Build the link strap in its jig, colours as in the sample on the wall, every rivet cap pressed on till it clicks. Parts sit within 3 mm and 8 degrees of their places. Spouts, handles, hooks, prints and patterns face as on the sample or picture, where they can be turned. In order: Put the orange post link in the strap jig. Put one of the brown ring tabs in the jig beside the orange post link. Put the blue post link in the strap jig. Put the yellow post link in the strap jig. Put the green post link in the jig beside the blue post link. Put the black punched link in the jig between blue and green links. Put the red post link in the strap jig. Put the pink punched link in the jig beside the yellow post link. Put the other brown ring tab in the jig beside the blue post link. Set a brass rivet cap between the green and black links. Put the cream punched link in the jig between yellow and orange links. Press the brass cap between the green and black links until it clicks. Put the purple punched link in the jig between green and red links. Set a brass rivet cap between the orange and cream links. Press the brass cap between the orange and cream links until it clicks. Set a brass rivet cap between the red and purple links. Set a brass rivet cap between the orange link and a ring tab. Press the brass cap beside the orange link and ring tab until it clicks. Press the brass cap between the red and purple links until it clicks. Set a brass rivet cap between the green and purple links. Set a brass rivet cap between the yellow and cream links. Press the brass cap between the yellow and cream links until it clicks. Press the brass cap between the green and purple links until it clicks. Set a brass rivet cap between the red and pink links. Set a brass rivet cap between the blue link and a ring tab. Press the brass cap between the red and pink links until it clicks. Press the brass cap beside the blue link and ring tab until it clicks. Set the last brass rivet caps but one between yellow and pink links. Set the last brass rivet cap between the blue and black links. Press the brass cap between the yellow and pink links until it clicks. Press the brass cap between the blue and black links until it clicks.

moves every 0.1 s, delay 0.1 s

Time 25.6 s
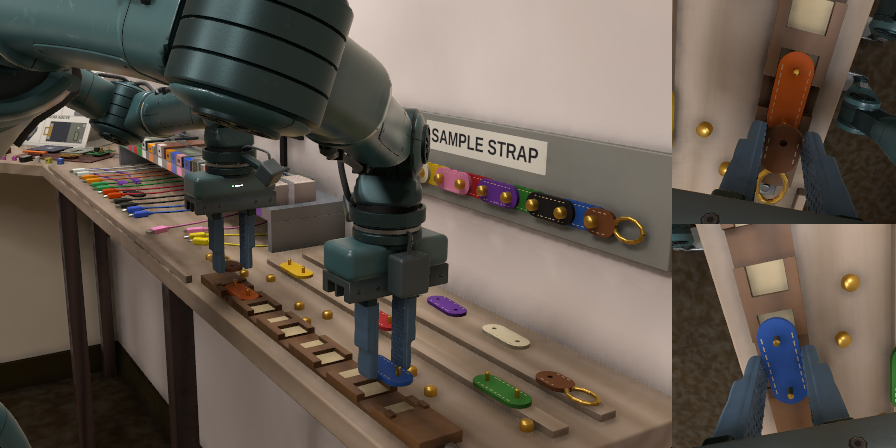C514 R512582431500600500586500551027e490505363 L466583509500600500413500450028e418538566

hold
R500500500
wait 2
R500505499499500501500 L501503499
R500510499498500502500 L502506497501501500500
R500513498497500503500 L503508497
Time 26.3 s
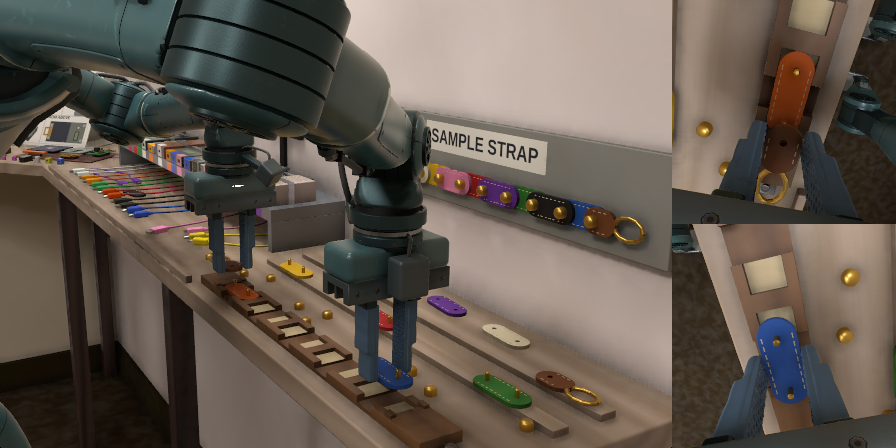C514 R512583430499600499587501550027e490505363 L466583509500600500413500450028e418538566

R500512498497500503500 L503507497
R499509499 L502506498
R499506500 L501505499
R500503502 L500506500500500501500
R501503503500500501500 L500507500
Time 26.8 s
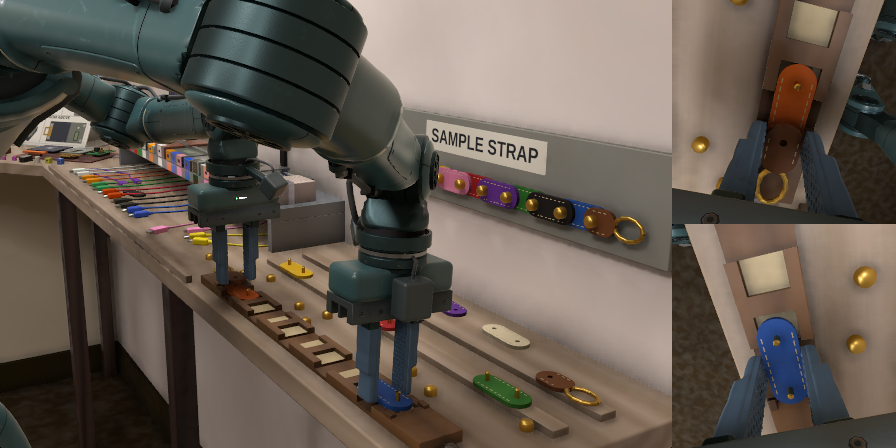C514 R512588429496600496587506550027e492506365 L468586508500600501413501451028e419539565

R501504504 L500506500
R502504505501500500500 L500503500
R501502502502500498500
R501502502504500497500
R501503501504500496500
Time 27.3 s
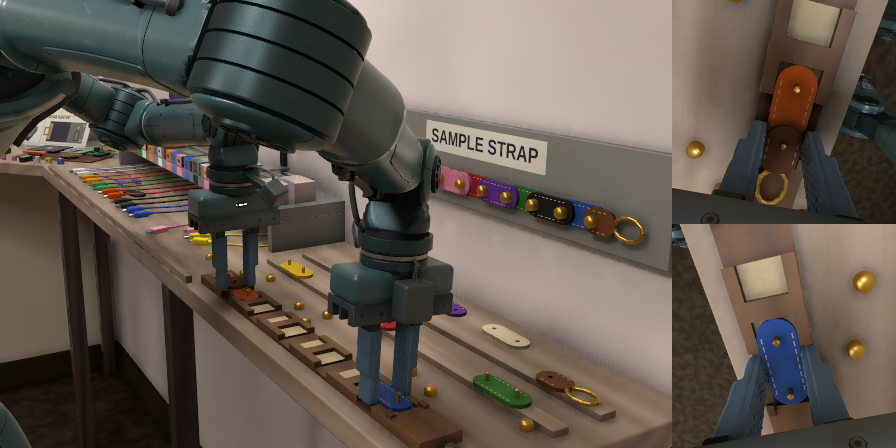C514 R512589430496600497587505550027e492507365 L467588508500600501413500451028e418540564

R500502500504500497500
R500502499
hold
hold
R500500500
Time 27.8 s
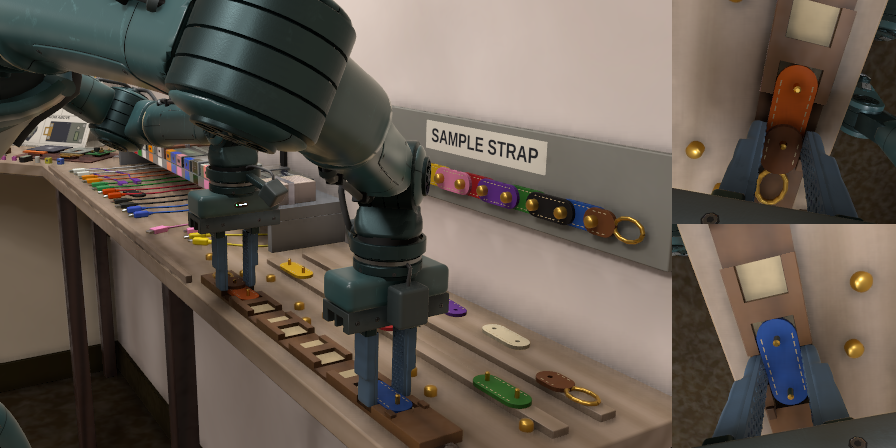C514 R512589430499600501587500550027e490507363 L467588508499600501413500451028e418540564

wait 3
R501500500500500500510 L501501500500500500506
R501500500500500500507
hold
hold
R500498500 L501498501
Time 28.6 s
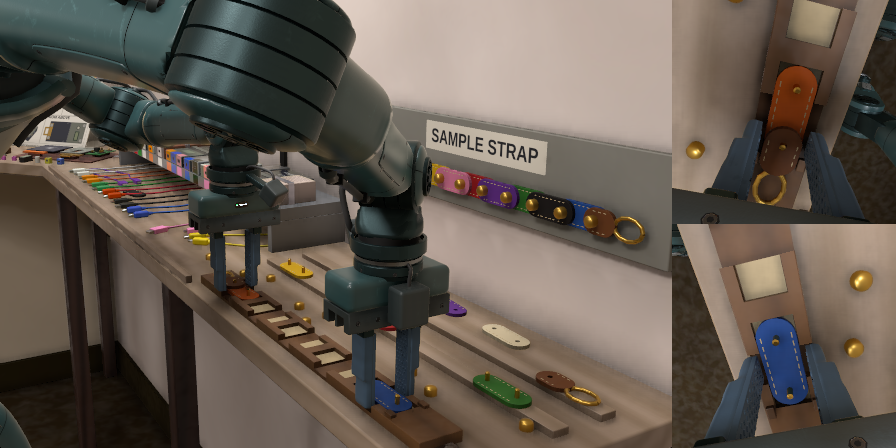C514 R512589430499600501587500550034e490507363 L467588508499600501413500451034e418540564

R501491500 L501491501
R507485500 L505485504
R517485501 L512485511
R530488503499500500507 L522489521500500500503
R544491505 L531493531
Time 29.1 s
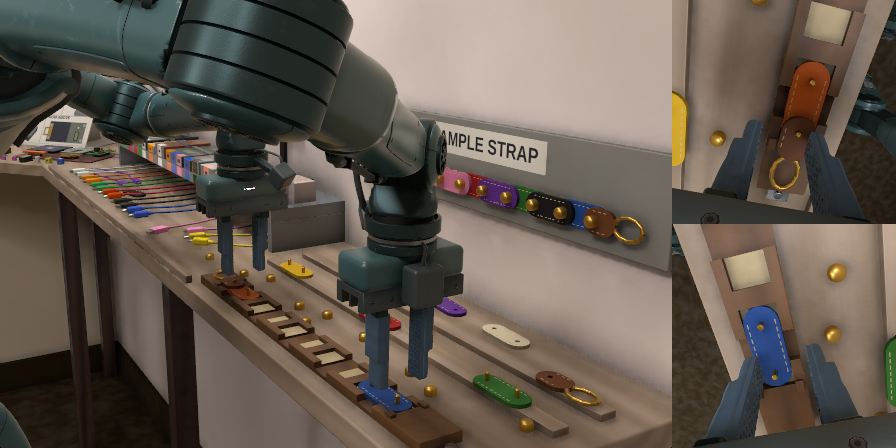C514 R517584430499600501587500550034e490505363 L471583511500600501413500451034e420538565

R550494505 L535496535499499499500
R548495505500499499500 L532498532
R538496504 L524499524
R523497503 L514499514
R511499501 L506499506
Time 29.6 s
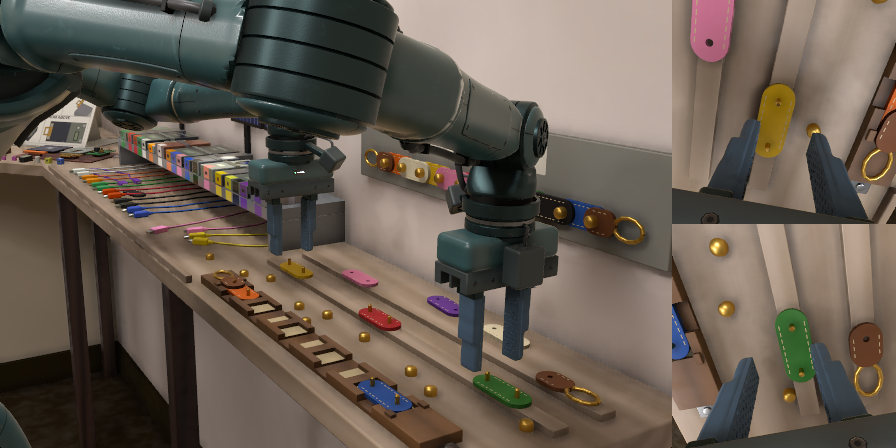C514 R540580433500600501586500551041e498506373 L486581527500600500413500451037e422532567

hold
hold
hold
R500504500 L500504500
R500509500499501500500 L500509500
R500514500 L500513500
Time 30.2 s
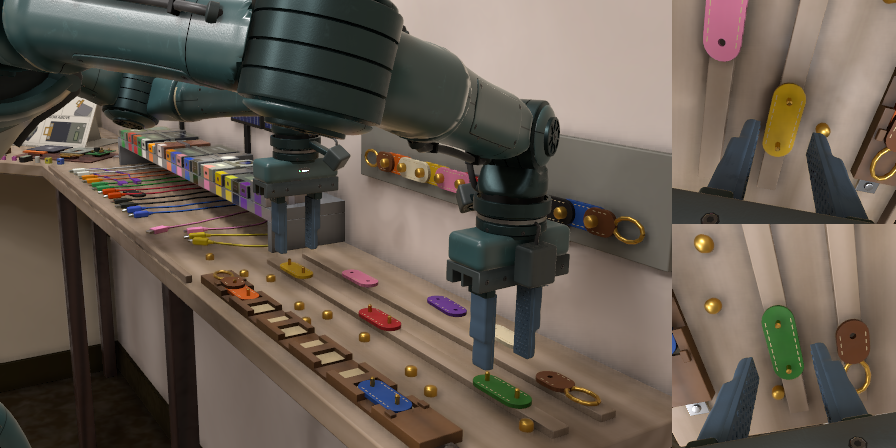C514 R541581433500600501586500550041e498507374 L487581527500600500413500451037e422532567

R500516500500501500500 L500515501
R500516499e501501502 L500515501
R500513499 L500513500500501500500
R500507500 L500508500
hold
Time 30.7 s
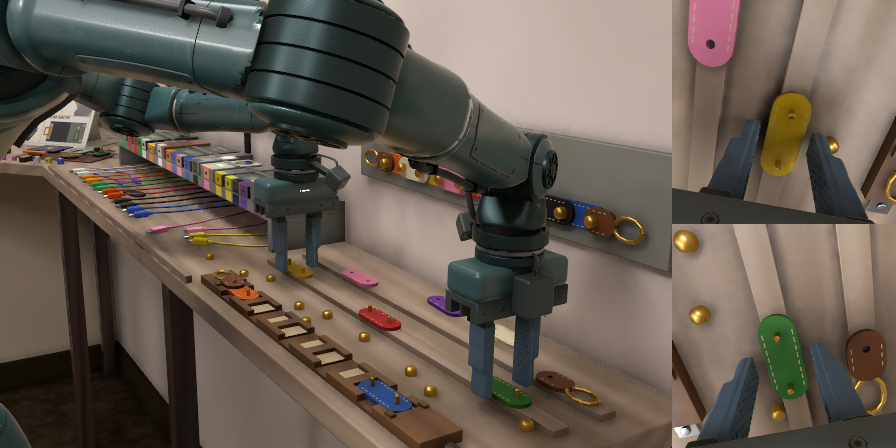C514 R541588433500600500587500549041e499508375 L487589527500600500413500451037e422535566

hold
hold
R500500500500500500479 L500500500500500500483
hold
hold
hold
